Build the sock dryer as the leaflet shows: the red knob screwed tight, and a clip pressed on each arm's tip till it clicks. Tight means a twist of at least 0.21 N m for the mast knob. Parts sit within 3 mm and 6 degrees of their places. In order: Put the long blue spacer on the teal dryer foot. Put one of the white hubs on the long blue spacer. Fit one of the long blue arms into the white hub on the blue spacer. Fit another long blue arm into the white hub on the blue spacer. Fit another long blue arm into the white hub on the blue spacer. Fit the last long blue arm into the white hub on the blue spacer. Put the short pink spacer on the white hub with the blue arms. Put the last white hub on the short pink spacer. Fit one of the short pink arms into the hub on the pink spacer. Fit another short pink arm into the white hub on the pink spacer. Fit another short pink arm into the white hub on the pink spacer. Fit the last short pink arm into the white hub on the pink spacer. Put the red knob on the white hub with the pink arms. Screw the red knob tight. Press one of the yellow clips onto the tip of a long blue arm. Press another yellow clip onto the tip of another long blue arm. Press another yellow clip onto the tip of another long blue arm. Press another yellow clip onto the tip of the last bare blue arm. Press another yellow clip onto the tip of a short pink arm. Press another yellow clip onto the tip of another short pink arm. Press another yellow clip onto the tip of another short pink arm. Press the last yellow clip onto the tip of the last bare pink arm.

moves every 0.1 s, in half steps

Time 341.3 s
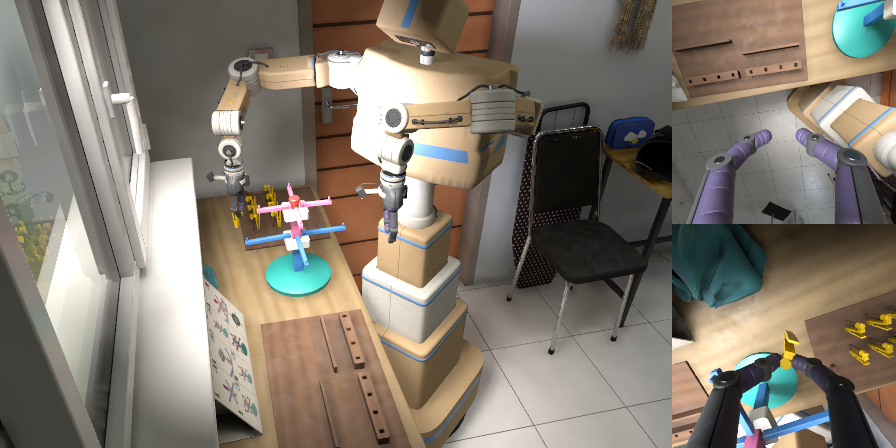C534 R425742618499600504503496600007t500490645i500513645e432650666 L533706542499600500489500599028t500522646i500478647e581618525

R542492397500416500500e514490394
R534492411500428500500
R525492431499442501500
R518494452499458501500
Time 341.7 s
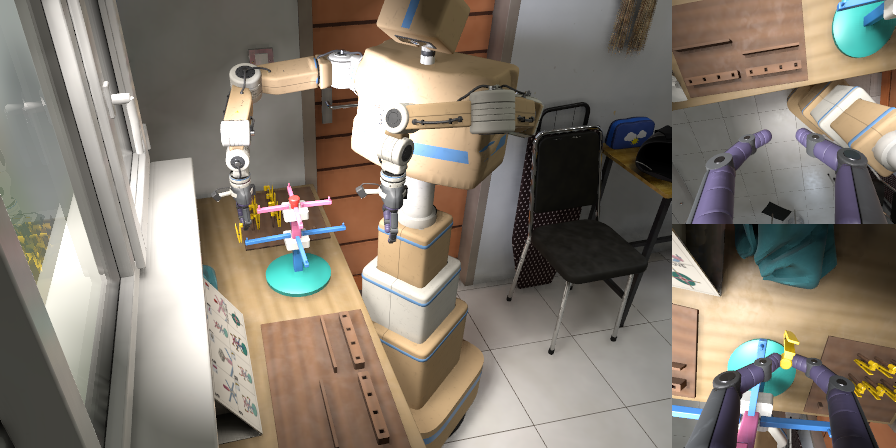C534 R430741601497600503456496590007t500490645i500513645e435648648 L533706542499600500489500599028t500522646i500478647e581618525

R510496473499476501500
hold
hold
R503496500500500500500
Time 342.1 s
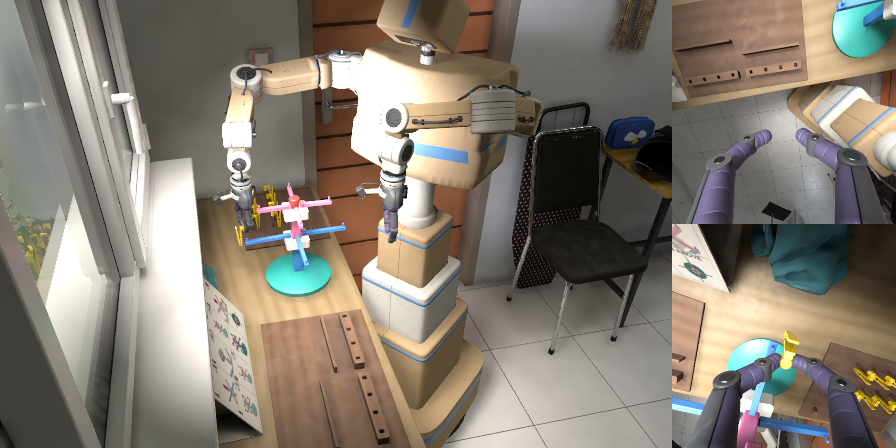C534 R431741599497600503450496586007t500490645i500513645e436647645 L533706542499600500489500599028t500522646i500478647e581617525

hold
hold
hold
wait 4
R504498501
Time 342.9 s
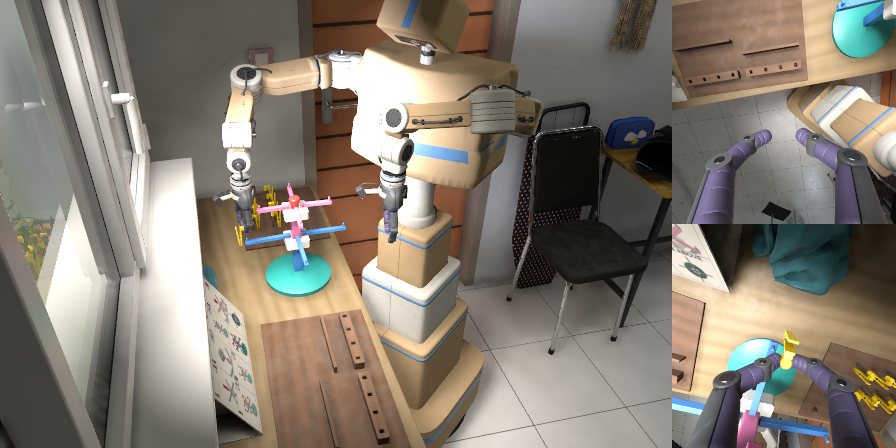C534 R431741599497600503450496586007t500490645i500513645e436647644 L533706542499600500489500599028t500522646i500478647e581617525

R506500497
R507500493497500500500
R507500490
R506502492
